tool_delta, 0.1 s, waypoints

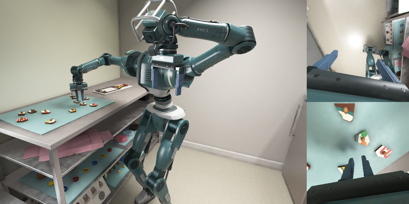R -518 406 1202, 1 100 0, 84 0 54, 22. L 48 156 614, 0 100 0, -65 0 76, 110. Base. Camera 1335, 1 32 95, 100 -3 0

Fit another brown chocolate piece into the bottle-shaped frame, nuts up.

R449442507501499493500 L500500500 B500500500
